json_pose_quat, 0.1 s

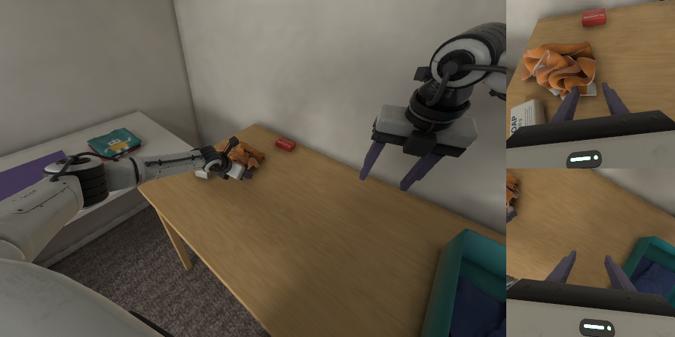R 568 -81 1029, 20 0 -98, 2 -100 0, 71. L 688 344 777, 67 -6 -74, -14 -99 -5, 57. Base. Head 26 41. Camera 146 37 1345, 68 33 -66, 44 -90 0
{"right": {"position": [0.568, -0.081, 1.029], "rotation": [0.000, 0.995, 0.011, 0.101], "gripper": 0.071}, "left": {"position": [0.688, 0.344, 0.777], "rotation": [0.003, 0.930, -0.073, 0.359], "gripper": 0.057}, "base": [0.000, 0.000, 0.000], "head": [0.451, 0.719]}

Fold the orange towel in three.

{"left": {"position": [0.692, 0.344, 0.772], "rotation": [0.003, 0.930, -0.074, 0.359]}, "head": [0.449, 0.720]}
